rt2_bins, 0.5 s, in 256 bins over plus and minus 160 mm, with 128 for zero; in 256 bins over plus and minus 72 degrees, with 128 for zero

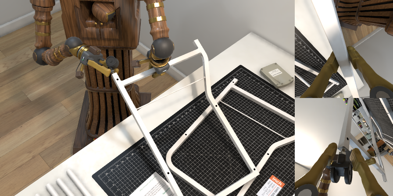R 434 87 1005, 63 77 -1, -64 52 -56, 30. L 395 248 977, -39 -12 -91, -75 -53 39, 12. Camera 1299 252 1878, -65 -2 -76, -5 100 1

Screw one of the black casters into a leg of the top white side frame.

0 131 128 134 39 98 185 176 128 128 128 128 128 128 255
